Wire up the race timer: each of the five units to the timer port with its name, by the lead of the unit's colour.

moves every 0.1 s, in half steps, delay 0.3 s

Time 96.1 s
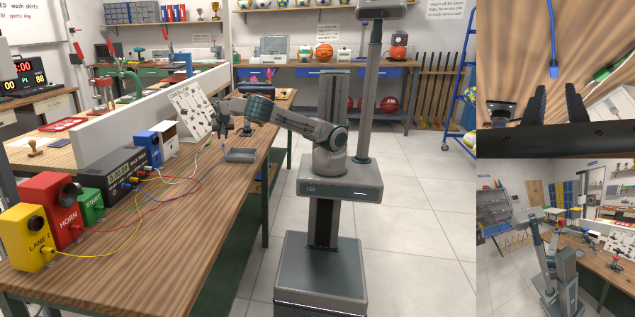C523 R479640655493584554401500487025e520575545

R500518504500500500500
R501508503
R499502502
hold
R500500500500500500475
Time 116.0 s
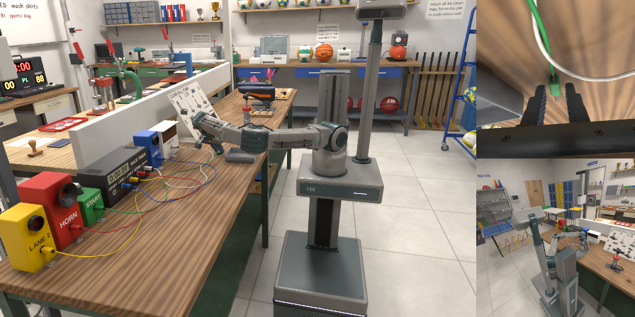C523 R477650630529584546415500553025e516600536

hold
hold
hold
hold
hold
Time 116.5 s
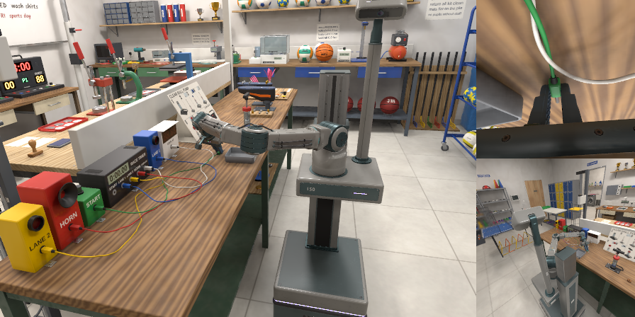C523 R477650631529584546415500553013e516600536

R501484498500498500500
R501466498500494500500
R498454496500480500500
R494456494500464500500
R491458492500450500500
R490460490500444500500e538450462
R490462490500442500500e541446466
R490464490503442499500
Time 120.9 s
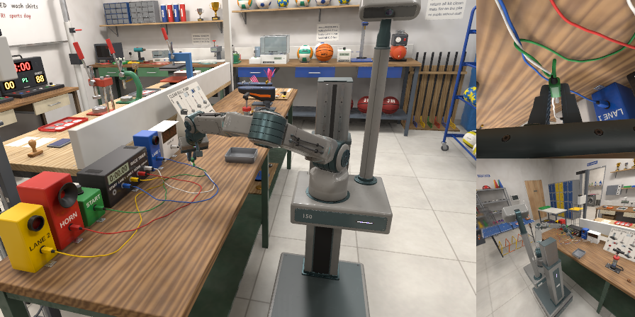C523 R450630563477584549409500458013e524568471

R443500423500464500500
R444502426500466500500
R445504427500468500500e502498501
R449504429500472500500e497504501
R451508430500474500500e493508500
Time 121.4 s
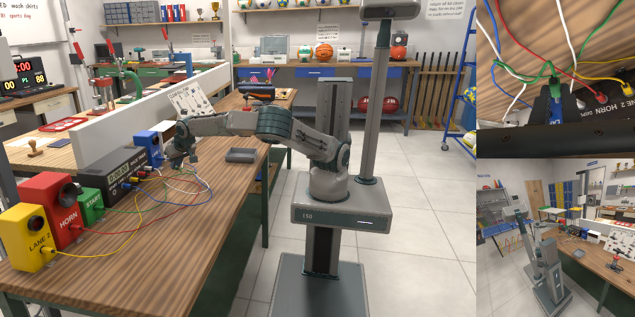C523 R435630544462583540428500431013e528565470

R450508431499476502500e490510501
R450510431499478502500
R451510432498478499500
R452510431498478499500
R451508437500478500500
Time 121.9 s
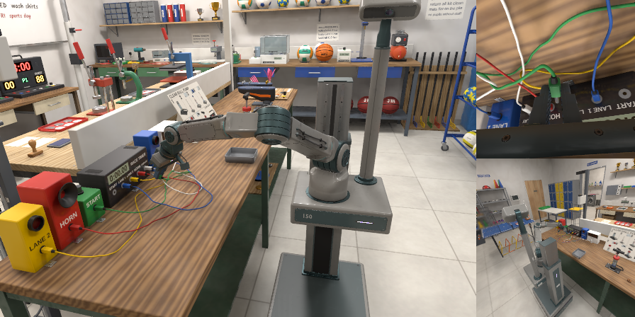C523 R422632527453583530447500415013e527566470

R451512441500478500500
R449516461500480500500
R450518483499480502500
R457518498499484502500
R468512503499488502500
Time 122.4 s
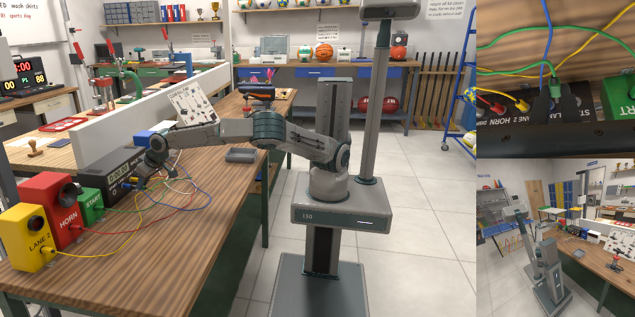C523 R410634510449583521463500407013e523570472

R483506502
R495502501500498500500
hold
hold
hold
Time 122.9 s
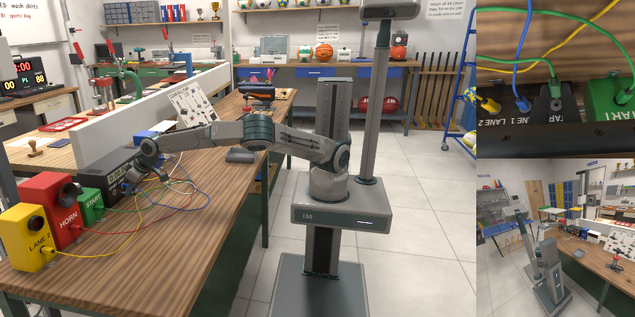C523 R400638508446583514475500403013e516573478

R496502502
R490504506e490516501
R482506508e484520507
R477504508
R477502508
R478502506
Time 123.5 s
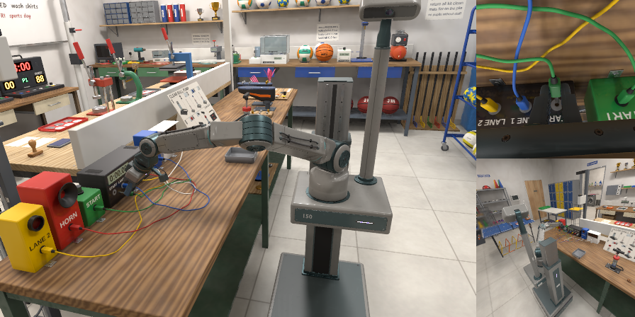C523 R400638509446583514475500403013e515574478

R479500504
R481498505
R478502506
R481500505
R478502506
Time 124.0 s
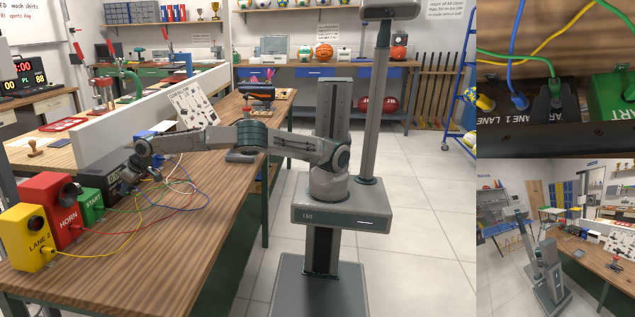C523 R394639510446583514475500403013e511578482

R478502506501500503500
R476502505
R472502505
R476502505500498504500
R479502504
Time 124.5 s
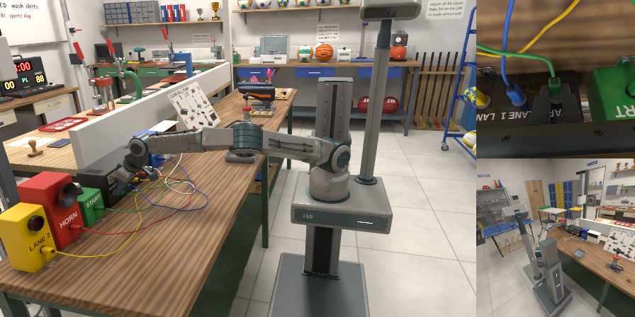C523 R391639512447584514474500403013e507581485

hold
R483502502501500505500
hold
hold
R488504500
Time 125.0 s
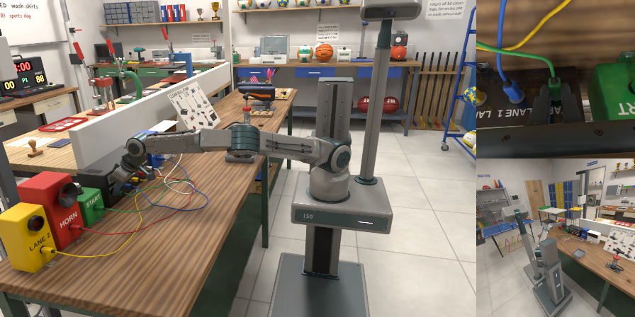C523 R388639512447584514475500403013e505583488

R494504499501500505512
hold
hold
hold
R502498501
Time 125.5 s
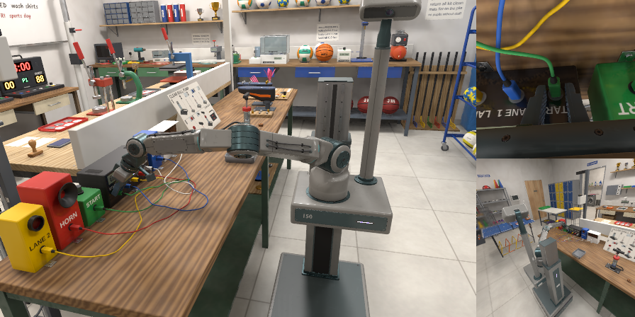C523 R388639512446583514475500403024e506583487

R505490499
R515480495
R528462491
R541450489500500500540
R552436486499500497540e544446472
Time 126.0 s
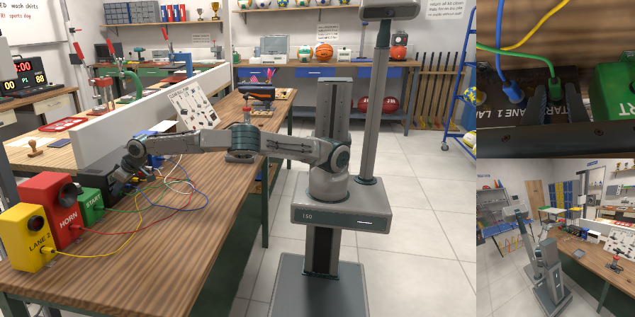C523 R388638512445582515474500403025e506582486

R562432485499500495540e548444473
R567428484498500492540e553442476
R574428485498500492528e556440479
R575426483496500491500e558442483
R576428481497500489500
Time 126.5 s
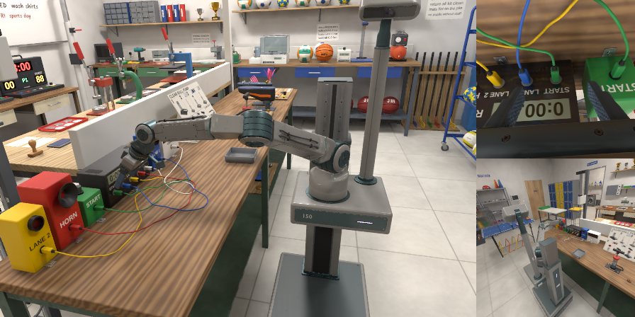C523 R400625509447583514475500403097e516571480

R567434481
R556444484500502493500
R540460491499502495500
R524474495
R511490497499500497500
